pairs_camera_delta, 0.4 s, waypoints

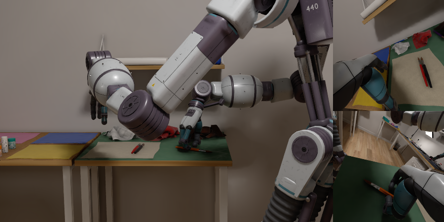R 100 154 1975, 1 99 15, -59 13 -80, 12, tips 24 35 133, 26 81 136, 8 54 93. L -257 26 1889, 1 99 15, 31 14 -94, 119, tips 21 13 152, 30 -130 154, 6 -130 154. Base. Camera 1202, -1 -99 -14

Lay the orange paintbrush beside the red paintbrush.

R: position x=+0 y=+10 z=+1 rotation rx=+0.0 ry=+0.0 rz=+0.0 grip=-1 thumb thumb_x=+0 thumb_y=+0 thumb_z=+1 index index_x=+0 index_y=+0 index_z=+0 middle middle_x=+0 middle_y=+0 middle_z=+0 | L: position x=+0 y=+0 z=+0 | base forward=+0 left=+0 turn_left=+0.0
